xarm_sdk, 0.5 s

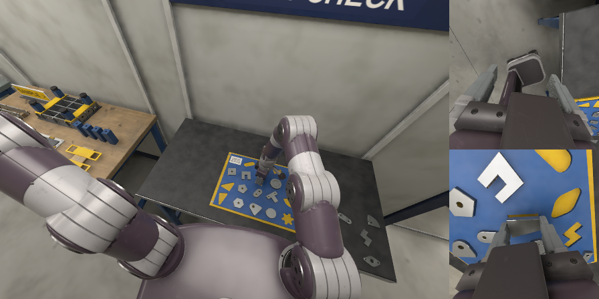R 474 -124 38, 1 0 -100, 90 -43 0, 55. L 169 461 195, 0 0 -100, 84 -54 0, 94. Base. Camera 16 11 875, 59 8 -80, 13 -99 0
right.set_servo_cartesian([474.4, -123.7, 38.2, 179.7, -0.4, 64.6])
right.set_gripper_position(501)
left.set_servo_cartesian([168.7, 461.3, 194.7, -179.8, 0.0, 57.2])
left.set_gripper_position(850)
base.move(0.0, 0.0, 0.0)

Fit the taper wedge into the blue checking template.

right.set_servo_cartesian([474.6, -124.2, 27.9, 179.6, -0.4, 64.6])
right.set_gripper_position(418)
left.set_servo_cartesian([168.4, 461.4, 194.6, -179.9, -0.1, 57.2])
base.move(0.0, -0.1, 0.0)
